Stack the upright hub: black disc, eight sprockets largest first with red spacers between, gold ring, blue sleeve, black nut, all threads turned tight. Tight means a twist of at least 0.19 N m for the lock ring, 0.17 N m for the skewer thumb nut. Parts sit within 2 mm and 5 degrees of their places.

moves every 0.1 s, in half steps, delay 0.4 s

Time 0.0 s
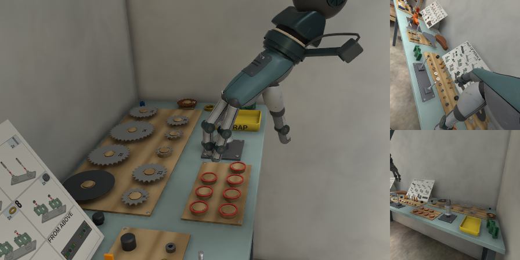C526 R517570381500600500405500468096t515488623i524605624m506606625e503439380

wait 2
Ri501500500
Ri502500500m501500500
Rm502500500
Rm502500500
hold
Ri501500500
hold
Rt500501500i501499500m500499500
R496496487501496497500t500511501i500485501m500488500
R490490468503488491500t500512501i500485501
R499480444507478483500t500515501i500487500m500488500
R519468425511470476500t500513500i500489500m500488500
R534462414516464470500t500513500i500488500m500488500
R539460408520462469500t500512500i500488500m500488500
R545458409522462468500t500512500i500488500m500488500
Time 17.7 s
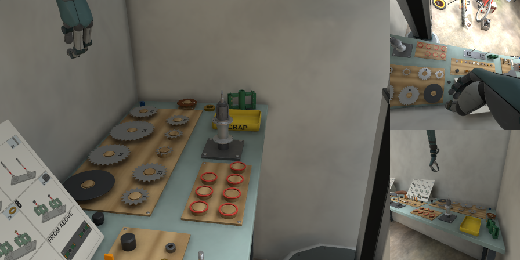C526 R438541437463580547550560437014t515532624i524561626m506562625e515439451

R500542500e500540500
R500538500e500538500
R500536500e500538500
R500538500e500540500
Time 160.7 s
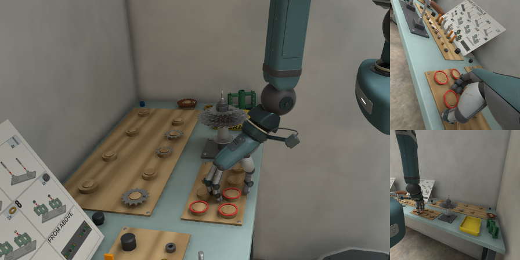C526 R514630435499600500404498471053t515512624i524581625m507581625e556491452

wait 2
Rt500505500i500495500m500495500
hold
Rt500505500i500495500
Rt500504500i500495500m500496500
Rt500504500i500495500m500496500
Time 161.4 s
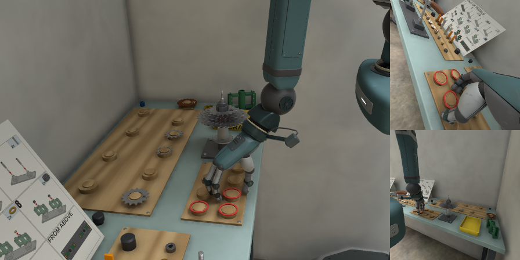C526 R514629435498600500404498471053t515513624i524581625m507581625e557491452

Rt500504500m500496500
Rt500501500i500499500m500499500
Rt500505499i500498499m500499499
Rt500509498i500496499m500497499
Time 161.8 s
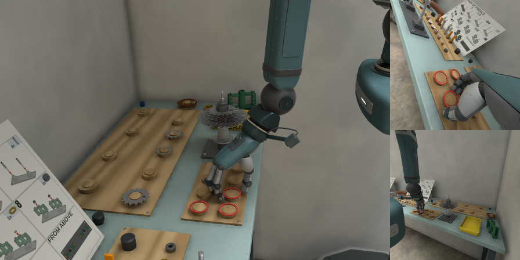C526 R514629435498600500404498471041t515518624i524574625m506575625e557491452

Rt501509498
R500498500t501509498i499494499m500496499
R500494500t501508499m500495499
R501480502
R500458508500502500500
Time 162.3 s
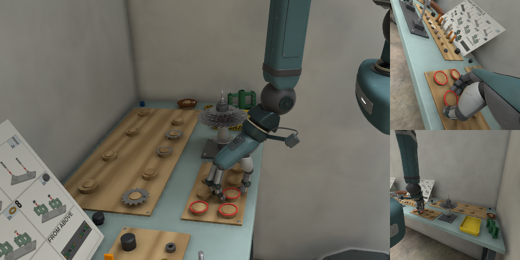C526 R514629435498600500404498471037t515521624i524573625m506573624e557491452

R500434521500504500500t500509499m500497500
R499416538500510500500
R498404549500512500500
R498400555500514500500
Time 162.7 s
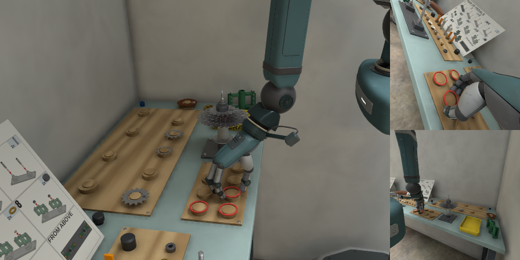C526 R513628435498600500404498471036t515521624i524572625m506572624e558489452

R499400557502514499500t501507499i500496500
R499400559501514497500t501506499m500497499
R499402563502516499500m500498499
R499408570500518500500t501505499i499497499
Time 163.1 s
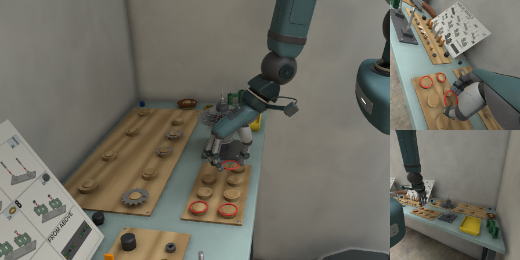C526 R513608443498600500402498478036t515521624i524572625m506572625e577473461

R498420580500520500500t500504499m500499499
R496434594502524499500m500499500
R497464604502526499500t500506500m500498500
R497504612502528499500t501509499i500495500m500497500
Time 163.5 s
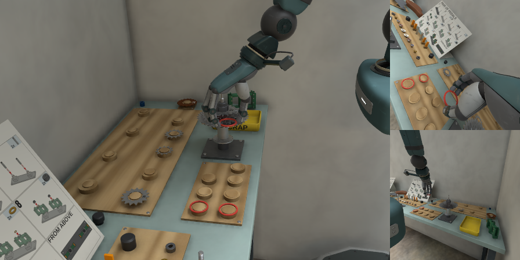C526 R513590454498600500401498488036t515521624i524572626m506572625e593466467

R497534612502528499500t501510499m500496499
R498552607502526499500t501510498i500494499m500495499
R499562584502520499500t501508499i499495499m500496499
R500570546t500505499i499496499m500497499
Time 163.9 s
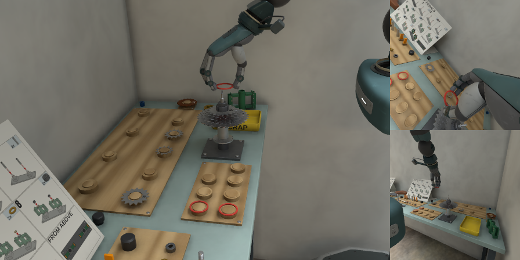C526 R513576472498600501400498505037t515520624i523572625m506572625e606463470

R500566519500504500500t500504499m500498499
R500552506t500503500i500497500m500499500
R501532504i500498500
R503514501t501506500i500497500
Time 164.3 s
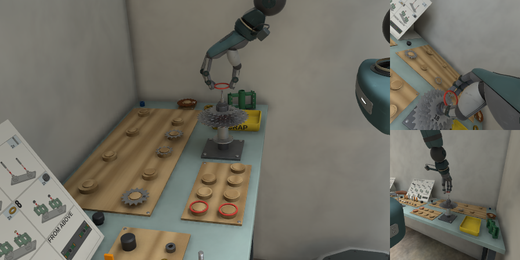C526 R513585492499600501403499523036t515521624i524572625m506572625e597465475

Rt501505499
Rt500504499i499497499
Rt500503499i499498499
R501502502t500502500
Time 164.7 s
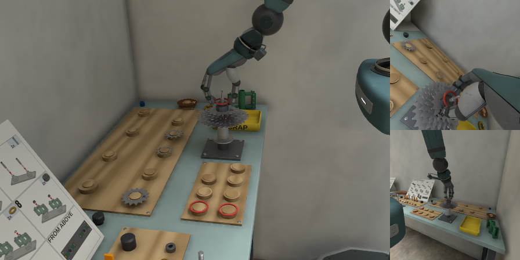C526 R513596494499600501403499525037t515520625i524572626m506572625e586469478

R501508502500502500500t500503500
R501510502t501506499i500496499m500498499
Rt501508499i500496500
R500502500t501507499i500497500
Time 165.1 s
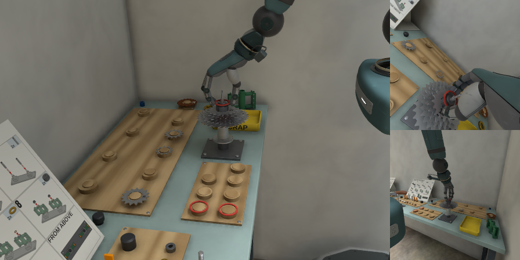C526 R513597494499600501403499525037t515520624i524572625m506572625e586469478

R500502500
R500502500t500505499
R500502500
Rt500504499
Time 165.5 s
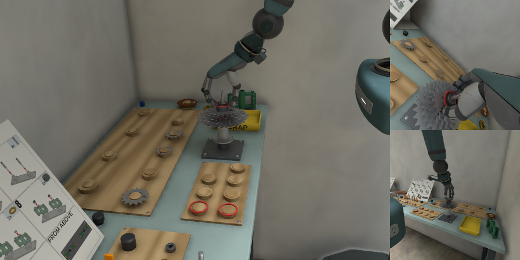C526 R513598494499600501403499525037t516520625i524572625m506572625e585469479

R500502500
R500502500
R500502500t500506499i499496499
Rt500507499m500497499
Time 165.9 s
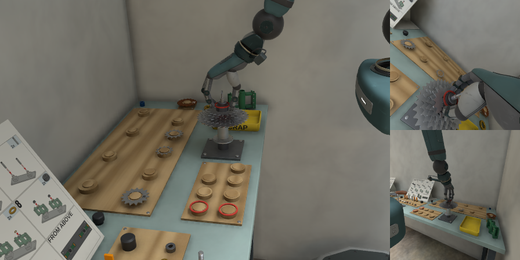C526 R513598494499600501403499525037t516520624i524572626m506572625e584469479

hold
Rt501508499
R500502500t501509499i500495499
R500506500503498501500
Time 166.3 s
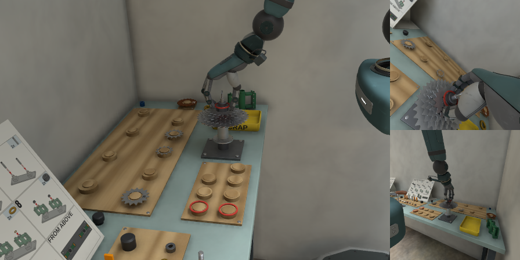C526 R513599494499600501403499525037t516520624i524572626m506572625e584470479

R500508500
Rt500508499
Rt500507499i499496500
Rt500505500i499497500m500498500
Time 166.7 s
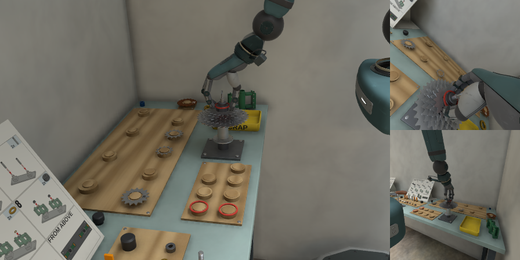C526 R513599494499600501403499525036t516520624i524572625m506572625e584470479

hold
Rt500502500i500498500m500499500
Rt500500499i501500500m500500499
Rt500498500i500502500m500502500
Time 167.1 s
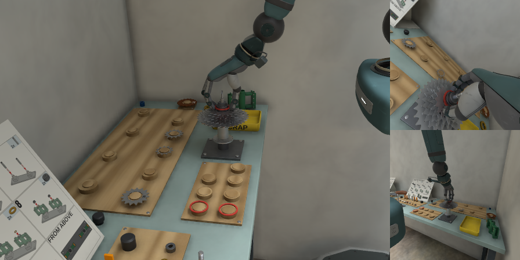C526 R513600494498600502403498524036t516520624i524572625m506572625e583470479

Rt500496500i500504500m500504500
Rt500494500i500508499m500507500
Rt500494500i500507499
Rt500495500i500504500
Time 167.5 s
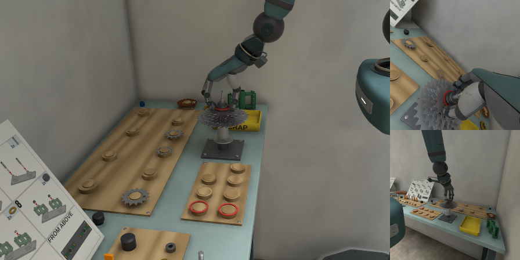C526 R513600494499600502403498524038t516519625i524572626m506572625e583470479

Rt500496500
R502492499m500500501
R502476499i499499500
R500474500t500501500
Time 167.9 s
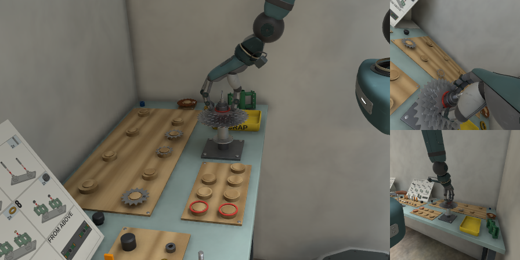C526 R513600494499600502403498524049t515515624i524579625m507578625e583470479

R500484500t500503500
R498496501
hold
hold
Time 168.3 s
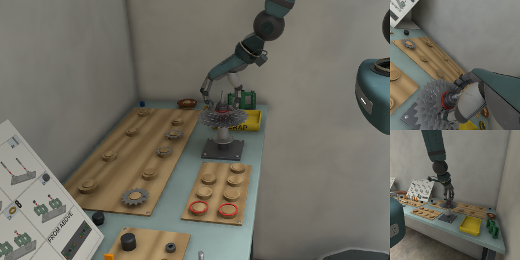C526 R513598494499600502403498524053t515511624i524580626m507579625e585469479

R487494479500494500500t500488500i500512500m500512500
R472490456500488500500i500513500m500513500
R455488435500482500500t500489500
R442490422500478500500
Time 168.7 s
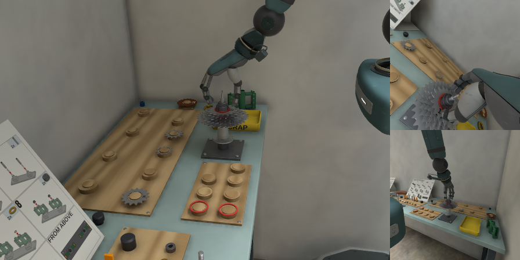C526 R513596494499600502403498524051t515514624i523579626m507579626e587468478

R433496414500478500500
R430506411498478501500
R427516412498480501500
R426526418498484501500
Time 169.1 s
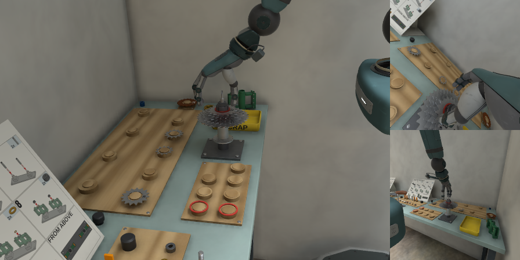C526 R508594487498600502401498516073t515503625i523591626m507591626e585469476

R424538425498486501500
R424548429498488501500
R425558435498488501500
R427564441500490500500
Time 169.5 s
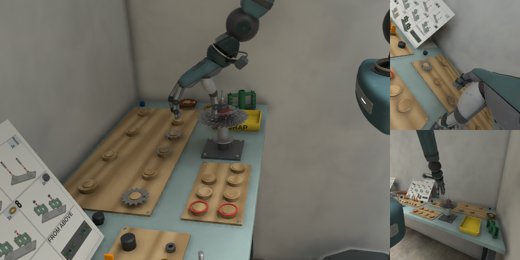C526 R493595469499600501400499501076t515501625i523592626m507592626e576473471

R426566445498492501500
R428566449499494503500
R430566450499494503500
R436564455499494503500
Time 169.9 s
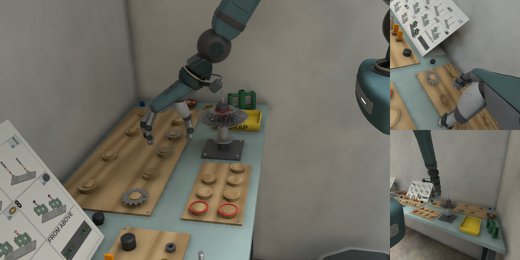C526 R477605455499600501400499491076t515501625i523592626m507592626e561484465

R457556469
R479548486
R490532495
R492516496500500500500
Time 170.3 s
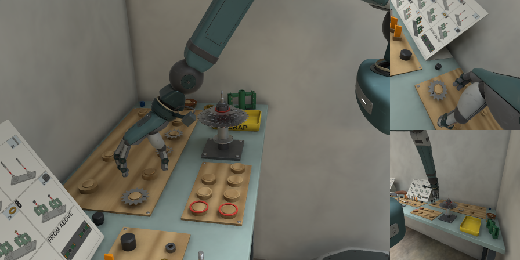C526 R462619444500600500401500485076t515501625i523592626m507592626e547500460

R490506495
R490502495500498500500
R496500493
R500498492
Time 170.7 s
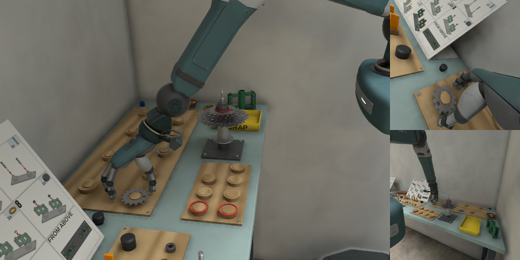C526 R455629439499600500401499484076t515501625i523592626m507592626e541511457

R503498491501498502500t500503500
R503500491t501503500
R509500495t501504500
R515500502
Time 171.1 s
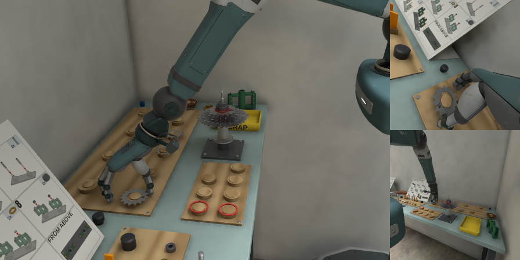C526 R454630438500600500401500483078t515499624i523592626m507592626e541512457

R517500501500500500500
R514500498t500500501
R507500496t500499500
hold
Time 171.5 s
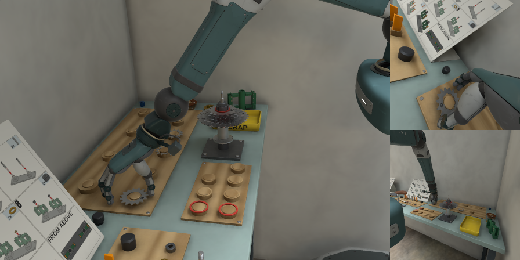C526 R455629436499600500402499482076t515501624i523592626m507592626e542511456

hold
hold
Rt500505500i500495500m500494500
Rt500506500i500490500m500490500
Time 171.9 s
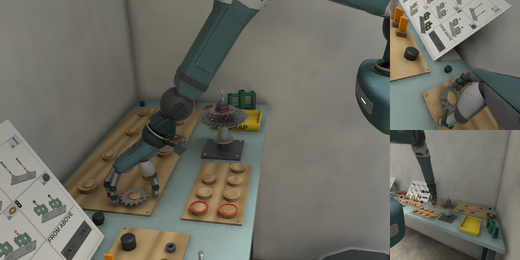C526 R458629436499600500402499481075t515502625i523592626m507592626e542510456

Rm500495500
Rt500505500i500496500m500495500
Rt500501500i500501500m500499500
Rt500504500i500499500m500497499
Rt500504500i500498500
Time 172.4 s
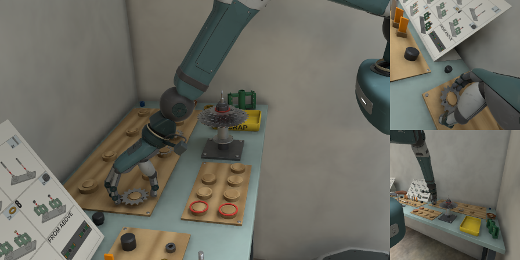C526 R458629436499600500402499482065t515506624i523586626m507585626e542510456

R502496499t500505500
R502490499t500505500i500498500m500497500
R500482500
R500480500
R501486502
hold
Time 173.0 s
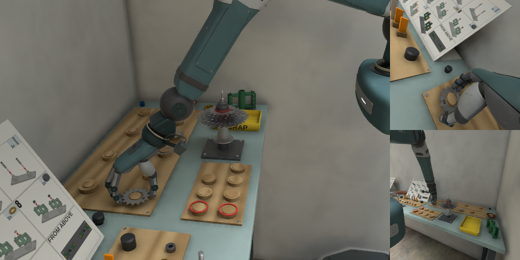C526 R458629436499600500402499482061t515507624i524584626m507584625e542510456

R500498500
hold
hold
hold
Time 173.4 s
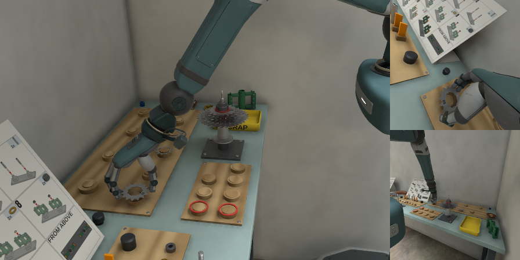C526 R458626436499600500402499482061t515508624i524584626m507584625e544507456

R510478512
R522456525500502500500
R534432536500504500500
R540418542500506500500
R544410547500506500500
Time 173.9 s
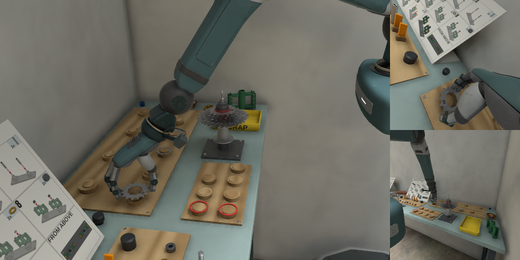C526 R458624437499600500402499482061t515508624i524584626m507584625e544506456

R547408550501508497500
R548408554501508497500
R549410556502508499500
R554416559502508499500
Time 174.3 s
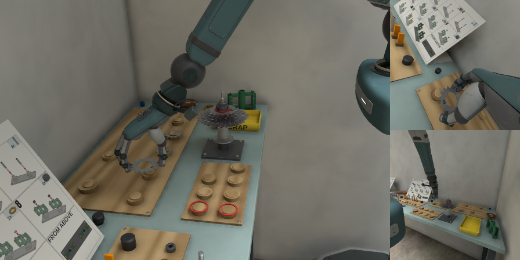C526 R465610444498600500401498485061t515508624i524584626m507584625e551495460

R557422562501510497500
R563432568501512497500
R567442574501514497500
R571464581502516499500
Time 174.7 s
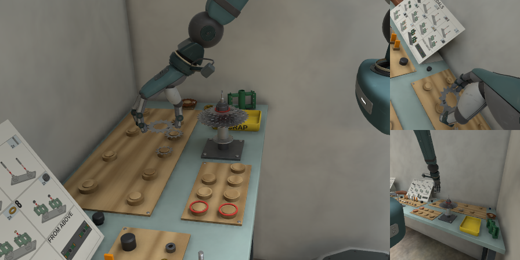C526 R477589456498600501400498491061t515508624i524584626m507584625e571476466

R577488585502518499500
R577512585501520497500
R574530584501520497500
R572540582502520499500
